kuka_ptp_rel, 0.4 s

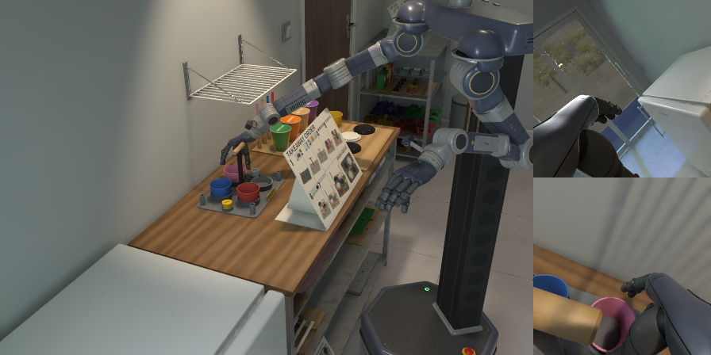R joints 36 59 -90 35 48 -27 64, 693 -350 81, 20 27 -94, 80 -60 0, 96, tips 15 -10 123, 24 104 125, 6 104 125, -10 41 66, -21 39 60. L joints -8 -32 36 136 3 -42 17, 360 388 287, 43 25 -87, -75 -43 -50, 96, tips 15 12 123, 21 -106 124, 4 -106 125, -13 -107 122, -28 -104 102. Torso joints 725. Base. Camera 828 1459 1009, -12 -87 -48, -99 16 -5

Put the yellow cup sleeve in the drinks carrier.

R: PTP_REL {A1 10.79, A2 0.56, A3 -5.26, A4 21.28, A5 -19.77, A6 -19.61, A7 26.01}
L: PTP_REL {A1 0.10, A2 -0.08, A3 -0.21, A4 -0.12, A5 -0.17, A6 0.22, A7 0.11}
SET_torso({t1 0.9})
